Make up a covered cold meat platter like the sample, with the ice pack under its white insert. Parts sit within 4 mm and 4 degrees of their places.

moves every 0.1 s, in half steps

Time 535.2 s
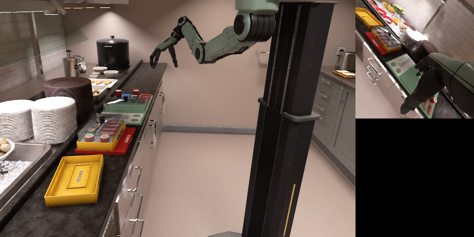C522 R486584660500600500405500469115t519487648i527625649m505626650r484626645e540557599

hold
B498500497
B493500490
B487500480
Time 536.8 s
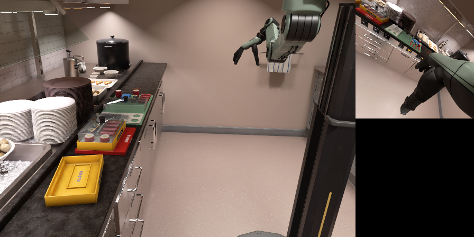C522 R619584697500600500402500520115t519487648i527625649m505626650r484626645e632556616

B473501460
R496500500 B479501470
B485501478
R493500500 B492501486
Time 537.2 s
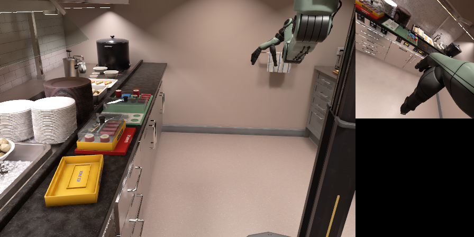C522 R643584695499600500404499528115t519487648i527625649m505626650r484626645e652557614

R491500499
B505500496
B513500493
B520500487
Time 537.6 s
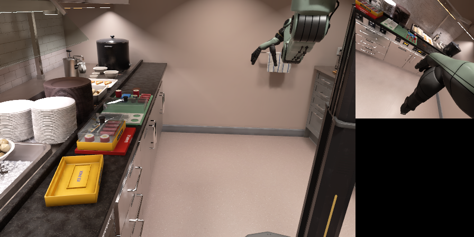C522 R641584696500600500404500530115t519487648i527625649m505626650r484626645e651557614

B526500482
B533500478
R499500502 B539499475
R499500502 B544499471
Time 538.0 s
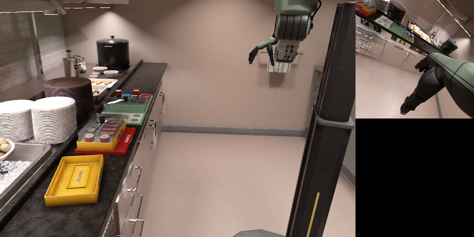C522 R639584701500600500407500536115t519487648i527625649m505626650r484626645e643557618

B548499470
B553499468
B557498465
B559498463
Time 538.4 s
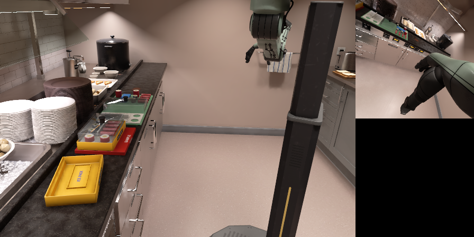C522 R634584709500600500411500545115t519487648i527625649m505626650r484626645e631557626

B561498464
B562498463
B563497462
B562497463
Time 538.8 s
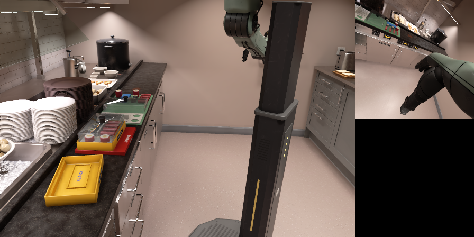C522 R630584719500600500417500555115t519487648i527625649m505626650r484626645e618557636

B561498466
B558498468
B556498467
B552498469
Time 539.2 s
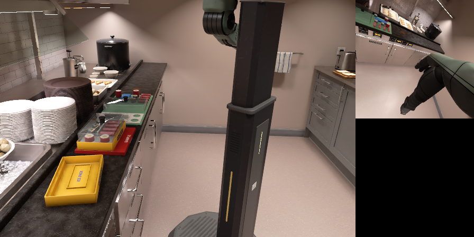C522 R627584728500600500423500563115t519487648i527625649m505626650r484626645e606557648

B547498473
B542498476
B537499480
B531499485
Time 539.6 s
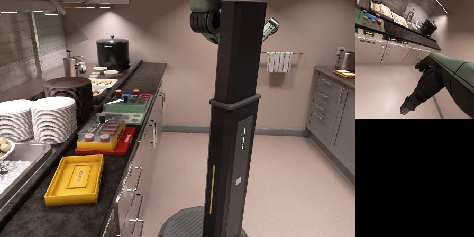C522 R626584735500600500427500569115t519487648i527625649m505626650r484626645e599557657

R498500499 B525499487
B518499490
B510499495
hold
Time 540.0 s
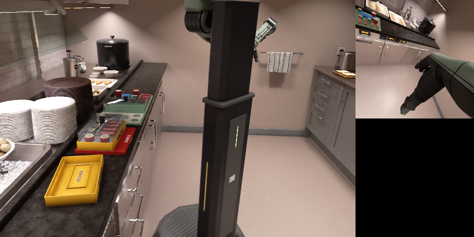C522 R624585738500600500429500571115t519487648i527625649m505626650r484626645e595557661

R502498497
hold
hold
hold
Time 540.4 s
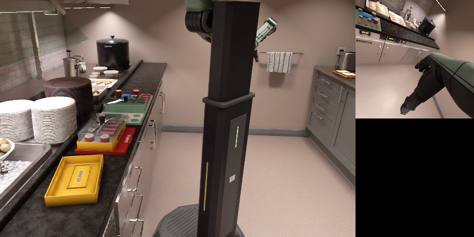C522 R625584738500600500429500571115t519487648i527625649m505626650r484626645e595557661

hold
hold
hold
Rt500498500i500503499m500501500
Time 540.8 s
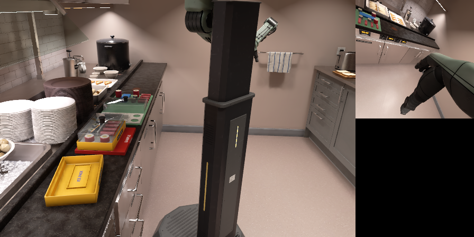C522 R625584738500600500429500571115t519487647i527625649m505626650r484626645e595557661

Rt500490496i500512494m500507496r500503498
Rt499481490i500522486m500514491r500512493
Rt500475483i500525480m500524483r500522485
Rt501479483i500518483m500523482r500523483
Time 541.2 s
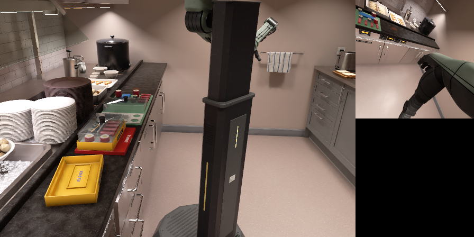C522 R625584738500600500429500571115t519464635i527648634m505645637r484642635e595557661

Ri500509490m500514487r500514488
Rt498495494i500505495m500507493r500507493
Rt499498497r500505494
Rt500500499i500499500m500500501r500502498
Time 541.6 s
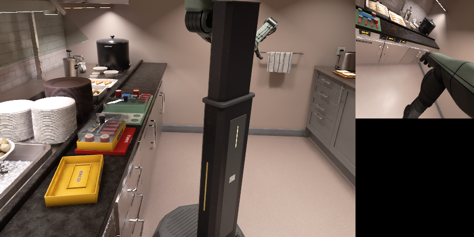C522 R625584738500600500429500571115t519457626i527655626m505655627r484654624e595557661

R488504500500502500500t501504503i500495505m500495504r500496504
R469510500502504501500t501506504i500495505m500494505r500496504
R442516502503508502500t501505505i500496505m500495505r500496505
R421522503504510500500t500504505i500495504m500496504r500496504
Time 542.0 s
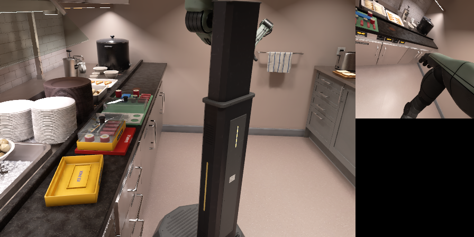C522 R616587738499600502433498574115t520462631i527650632m505650633r484650629e591565660

R404528500503512499500t500503505m500496503
R391530499500512500500t500502503m500499501
R382530498497514501500t500499498
R377528497496514500500t500501501i500499501m500499501
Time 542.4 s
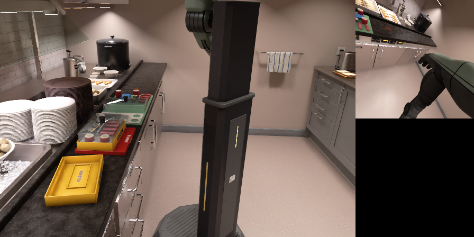C522 R591594738501600502441499581115t520464633i527646634m505648635r484647631e576583656

R374528495496512500500t500504501i500498501
R373528493496512500500t500508505i500495502m500497501
R374528491496514500500t500500501i500501500m500500501
R374528491497512501500t500499499i500501500m500499500
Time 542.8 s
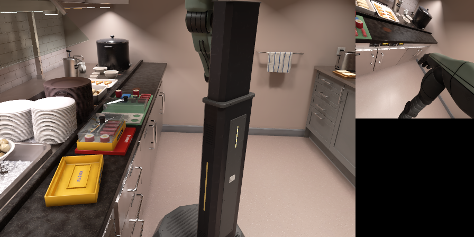C522 R563600736502600499450502586115t520468637i527645635m505646636r484647631e558595653

R374528491497512501500t500501501i500498501m500498501
R374528488497512501500t500498499i500501500m500501500
R375526486497512501500
R375526486497512501500i500502499m500502499
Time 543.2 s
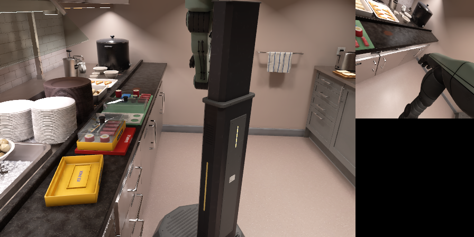C522 R535606733502600497459504591115t520466636i527646635m505646636r484647631e542603647

R375528486499512502500
R375528486499512502500
R375528486500512500500
R375528489502512501500
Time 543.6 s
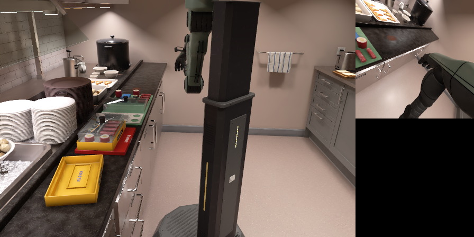C522 R507612730502600496468504595115t520465635i527645635m505647636r484647631e528608640

R375528486501512503500
R376526485502512501500
R376528485502512501500
R376528485502512501500
